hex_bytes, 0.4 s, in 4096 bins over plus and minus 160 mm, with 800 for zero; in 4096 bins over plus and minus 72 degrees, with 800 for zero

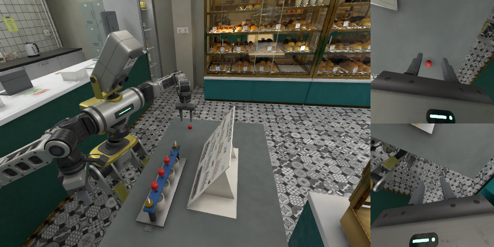R -339 487 388, 0 100 0, 36 0 -93, 39. L -24 563 972, 0 100 0, -97 0 26, 48. Base. Camera 1529, -3 52 85, 100 6 0

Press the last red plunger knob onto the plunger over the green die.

800800800800800800A414DF81DA327FF80880E908800800800
